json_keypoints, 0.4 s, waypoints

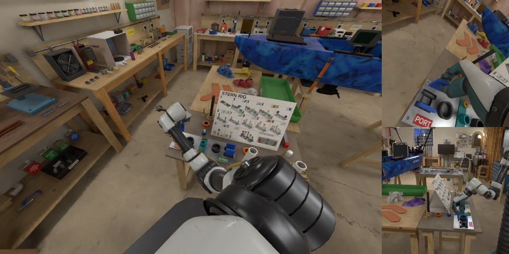R 510 -374 978, 7 5 -100, 54 -84 0, 3, tips 15 37 124, 25 54 126, 6 55 126, -10 43 56, -22 42 51. Base. Head -41 47. Camera 52 -57 1546, 51 -45 -73, -66 -75 0
{"arm": {"points": [500.7, -379.5, 1097.6, 503.4, -364.2, 978.0, 515.8, -383.5, 978.0], "thumb": [15.1, 36.5, 124.3], "index": [25.1, 53.6, 125.8], "middle": [6.3, 55.4, 125.5], "ring": [-10.4, 42.7, 56.2], "little": [-21.8, 41.6, 51.2]}, "base": [0.0, 0.0, 0.000], "head": [-0.720, 0.817]}

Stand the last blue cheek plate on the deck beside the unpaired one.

{"arm": {"points": [487.2, -364.8, 1078.0, 494.9, -348.6, 958.9, 505.0, -365.9, 958.9], "thumb": [17.1, 53.4, 117.9], "index": [22.3, 44.4, 122.1], "middle": [5.6, 47.2, 121.3], "ring": [-10.7, 43.0, 56.0], "little": [-21.4, 41.6, 51.2]}, "base": [-0.3, -0.1, 0.000], "head": [-0.717, 0.818]}
